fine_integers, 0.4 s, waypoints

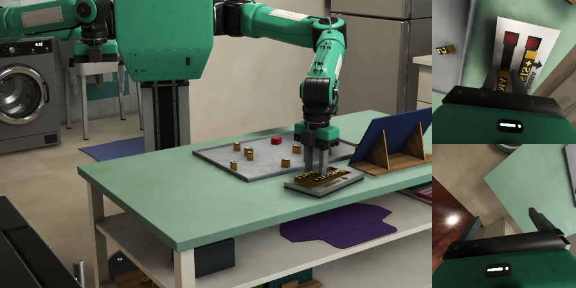R 574 -199 1100, 0 0 -100, 0 100 0, 110. L 741 349 893, -1 0 -100, 80 61 -1, 34. Base. Camera 2295 -88 1450, -95 11 -29, 12 99 -2
57375,-19902,109976,-5,-31397,18,11000,74058,34906,89306,-13940,-28112,66,3392,0,0,0

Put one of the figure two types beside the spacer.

57374,-19901,109973,-5,-31397,18,11000,74042,34957,89633,-13922,-28125,76,3392,3,8,0
